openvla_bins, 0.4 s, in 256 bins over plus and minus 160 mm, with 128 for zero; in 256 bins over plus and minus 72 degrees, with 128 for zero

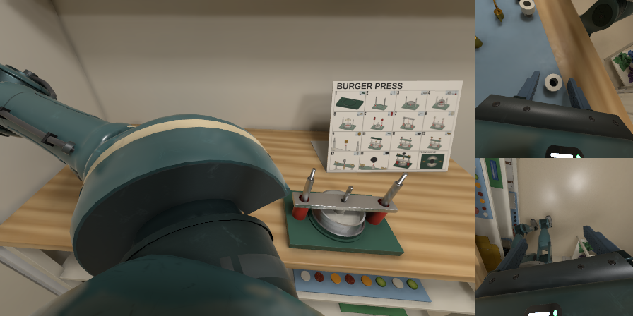R 350 341 -68, 0 77 64, 30 61 -74, 110. L -348 89 587, 57 80 17, -56 53 -64, 55. Base. Head 72 39. Camera 483, 0 -77 -64

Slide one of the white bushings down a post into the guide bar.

128 128 128 128 128 128 255 128 130 130 128 128 128 127 128 128 128 128 128
